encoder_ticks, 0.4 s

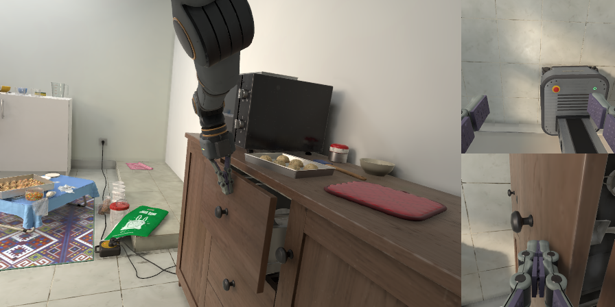R joints 14 36 54 16 -70 -11, 435 -590 720, -2 -33 -94, -5 -94 33, 0. L joints 1 0 106 0 -107 0, 423 216 812, 0 0 -100, 0 -100 0, 106. Torso joints 749. Camera -231 -229 944, 87 -47 -17, -45 -88 12
2208,2452,2667,2229,1254,1920,0,2057,2048,3257,2048,830,2048,106,749

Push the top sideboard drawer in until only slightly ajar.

2216,2457,2649,2230,1265,1911,0,2057,2048,3257,2048,830,2048,106,750
